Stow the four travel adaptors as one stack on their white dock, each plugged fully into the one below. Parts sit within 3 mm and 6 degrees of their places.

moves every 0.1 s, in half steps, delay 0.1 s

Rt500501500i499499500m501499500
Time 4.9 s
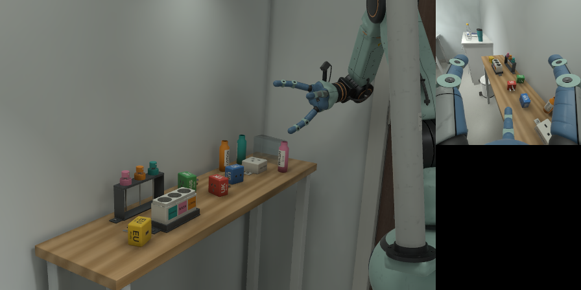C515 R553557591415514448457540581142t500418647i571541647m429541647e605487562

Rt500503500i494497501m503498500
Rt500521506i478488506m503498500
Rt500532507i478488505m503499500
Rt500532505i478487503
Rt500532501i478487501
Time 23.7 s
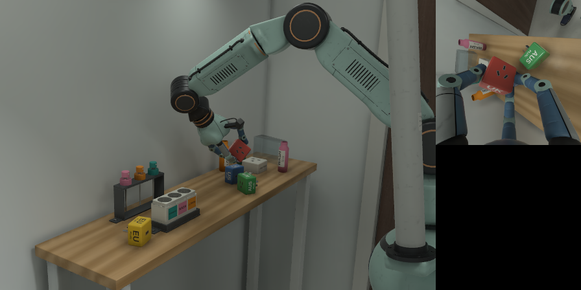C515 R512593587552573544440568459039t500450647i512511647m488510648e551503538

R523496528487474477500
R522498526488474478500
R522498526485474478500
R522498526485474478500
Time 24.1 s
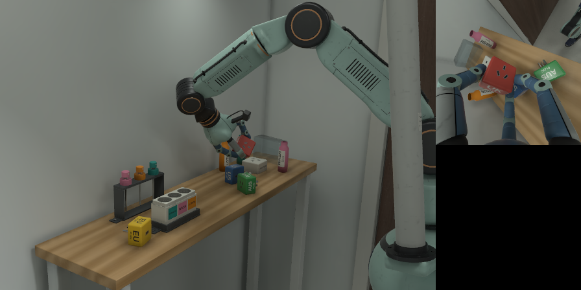C515 R517592593555569547461571441039t500450647i512511647m488510648e552503540

R520498528485472478500
R520498528485472478500
R520498528485474478500
R520498528485474478500
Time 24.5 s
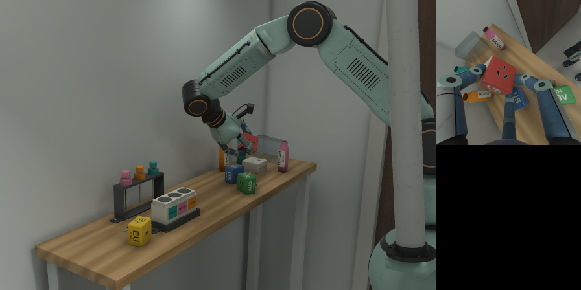C515 R522592599556565551487568428039t500450647i512511647m488510648e554502542

R519498526487474477500
R519498526487474477500
R516498526484474477500
R516498526484474477500
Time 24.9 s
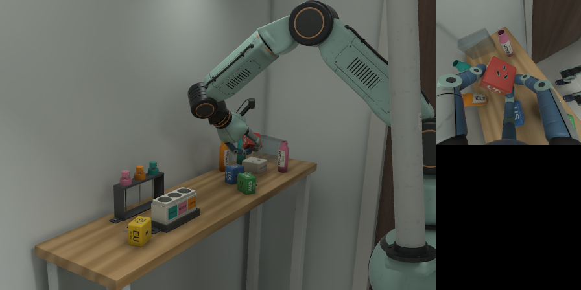C515 R526591605557561555513559421039t500450647i512511647m488510648e555502543

R515498525487474477500
R515498525487476477500
R515498525487476477500
R513500523485474475500
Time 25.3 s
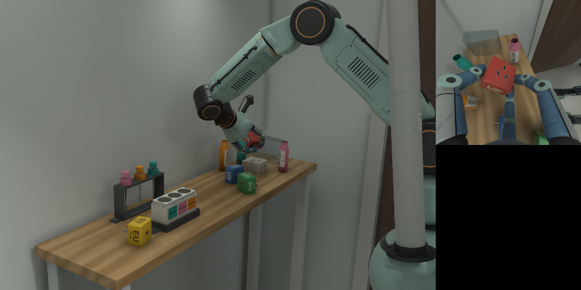C515 R529591611557558559538545419039t500450647i512511647m488510648e556501545

R512498522485474475500
R511498523487476477500
R511498523487476477500
R511500520485476475500
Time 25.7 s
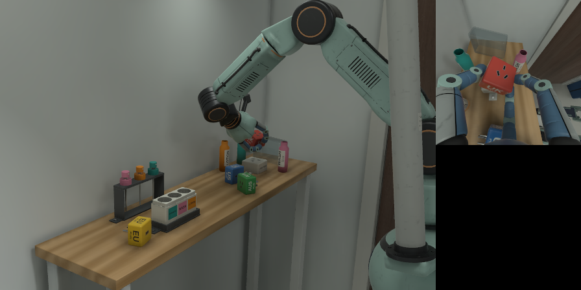C515 R532590616555554564560528425039t500450647i512511647m488510648e557501546

R509502519485476475500
R508504517488478478500
R507506516489482480500
R504512513492484483500
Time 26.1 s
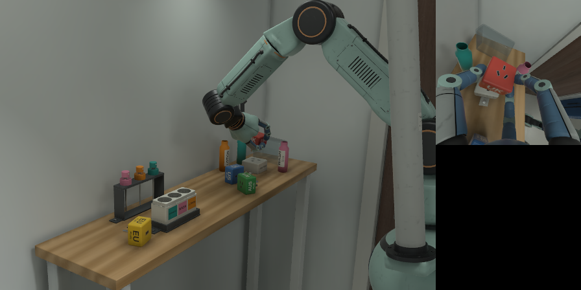C515 R534590620553551568576508435039t500450647i512511647m488510648e558501548

R504518510493486487500
R503524506496492493500
R501526501499498496500
R500518500
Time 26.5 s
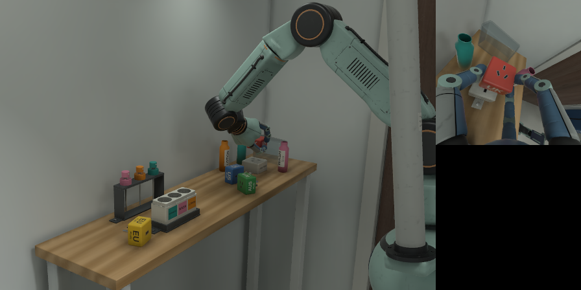C515 R535594623552549570582496442039t500450647i512511647m488510648e557503549

hold
R500500500
hold
hold
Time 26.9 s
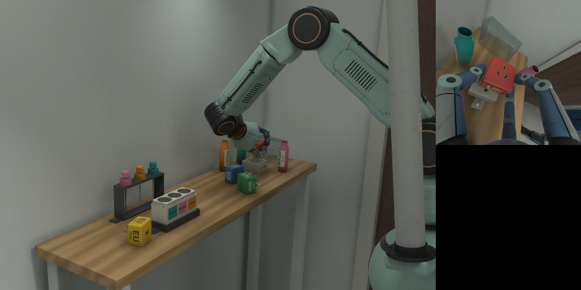C515 R535597623552549570582495442039t500450647i512511647m488510648e556504550

R496502501497502500500
R494502503494504500500
R497504503
R499506501
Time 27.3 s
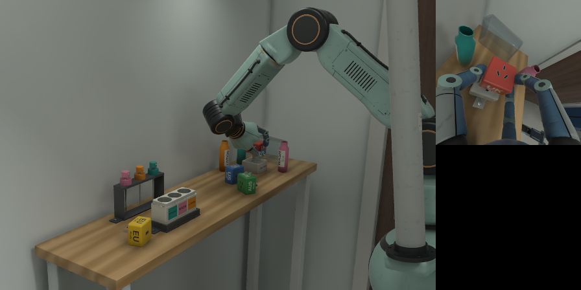C515 R534597623553550568581494441039t500450647i512511647m488510648e556505550

R500508500
R500512500
R500514500
R501516499499500499500
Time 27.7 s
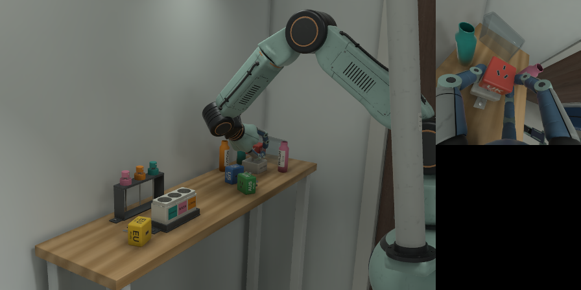C515 R534599623553550568581494441039t500450647i512511647m488510648e555506551

R501518499t500506499
R501516499t500509498i500495499
R501512499t500512497
Rt500517497m499491498
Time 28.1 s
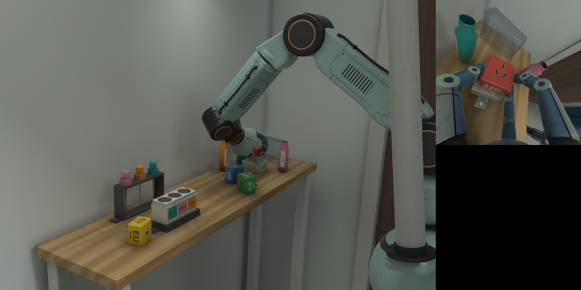C515 R534602623554550568580494441038t500447647i513509647m490508647e554508551

Rt500521497i499497499m497492499
hold
R503504500
hold
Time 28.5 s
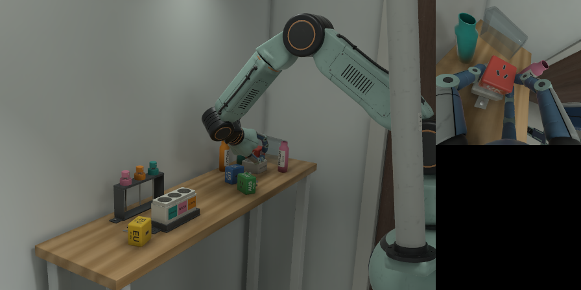C515 R534602623554550568580494441038t500449646i512510647m489509647e553508552

hold
Rt500490500i506503499m495503499
Rt500486499i505503499
Rt500483498i505503499m495503499
Rt500489499i504502500m493503500
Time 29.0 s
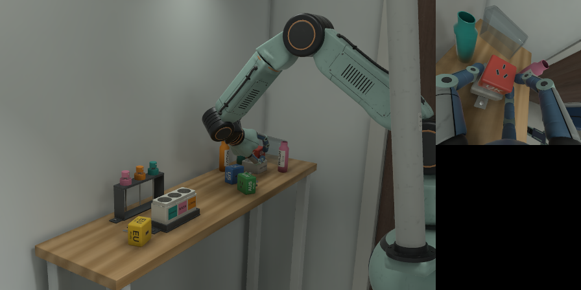C515 R534602623554551568580494441047t500442646i515512646m486511646e553508552

Rt500497501i503500501m495501501
Rt500501502i502498501m497500501
Rt500500502m499499501
Rt500498501m500499500
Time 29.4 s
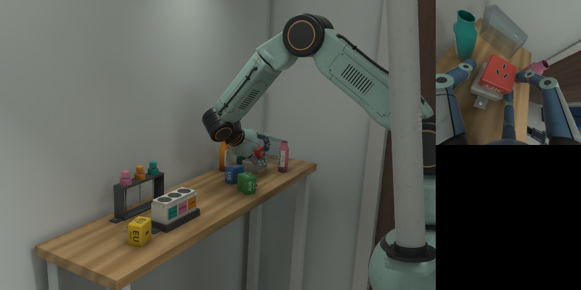C515 R534602623554551568580493441060t500433646i519513647m480513647e553509552

Rt500496501
Rt500495500
Rt500495500
Rt500494499
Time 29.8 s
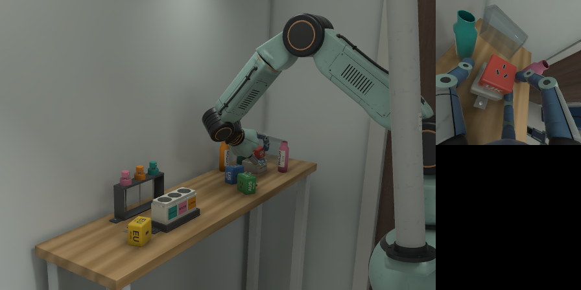C515 R534602623554551568580493441062t500428647i520512647m480512647e553509552

R500498500499500501500
R500494500496500504500
R500486500491500508500
R501478501485498514500
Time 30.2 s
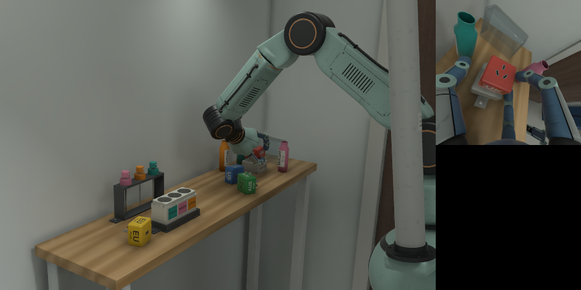C515 R534602623553553566581494441066t500423646i520512647m480512647e554507551

R501472501482498519500
R503468500478498521500
R503466500477498522500
R504466502477498522500
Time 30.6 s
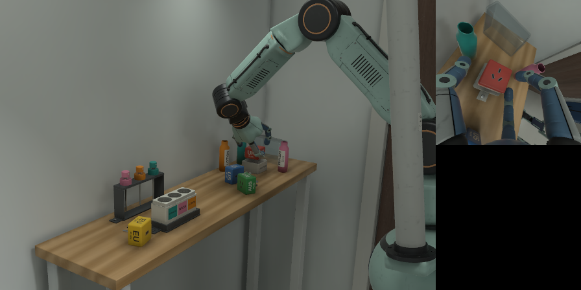C515 R534596623543569558582496443066t500423646i520512647m480512647e562499550

R501470501480498519500
R501476501484498515500
R501482501487498512500
R500490500
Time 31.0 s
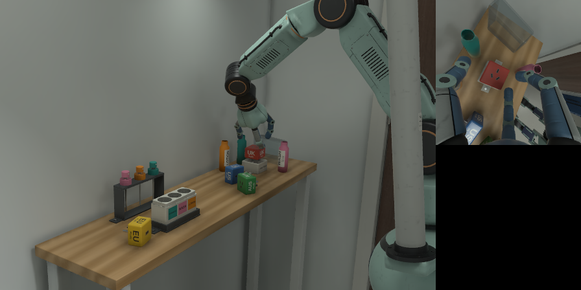C515 R535590623533581548583499445066t500423646i520512647m480512647e571492549

hold
hold
Rt500510501i492495500m508495500
Rt500531503i490494500m509494500
Rt500536502i489494499m510494499
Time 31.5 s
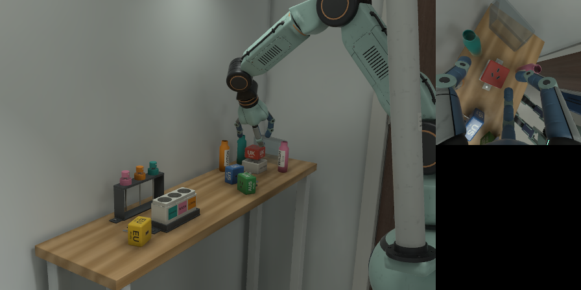C515 R535589623531583547584500445062t500425647i518511647m482511647e572490548

Rt500526503i491495498m509494498
Rt500521501
Rt500520500i497498499m504498499
Rt500522498
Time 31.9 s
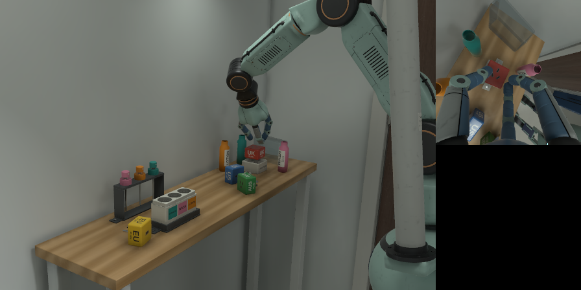C515 R535590623531583547584500445020t500462651i507504646m493504646e572490548

Rt500522496
Rt500517496
hold
hold
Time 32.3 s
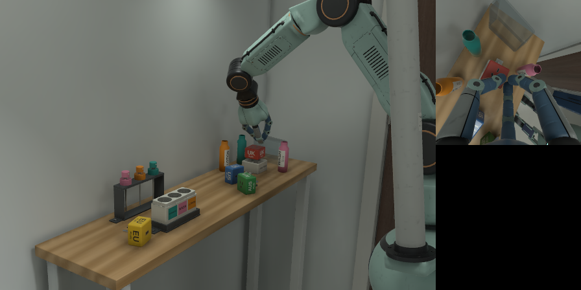C515 R535590623531583547584500445001t500489647i507504646m493503646e572490548

hold
R488508514
R479518528
R481526523
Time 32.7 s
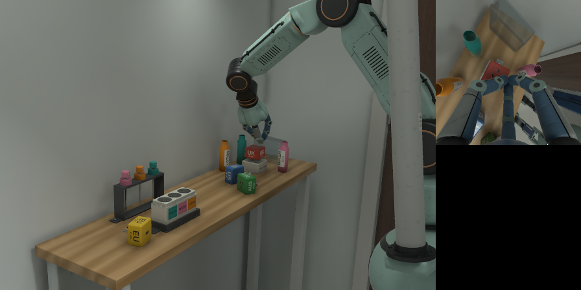C515 R534590624531583547584500445000t500492647i507504646m493504646e571491549

R490528512
R496526504501500501500
R500526503
R501530501t500504498m500498500
